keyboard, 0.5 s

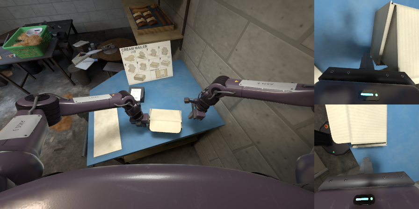R 202 632 333, -21 98 2, 6 0 100, 0. L -84 716 312, 21 98 -1, 98 -21 -6, 0. Base. Head 0 56. Camera 768, 0 83 56, 100 0 0

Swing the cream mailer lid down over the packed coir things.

R> a29 r14 s16 i2 l5 z40 L> d1
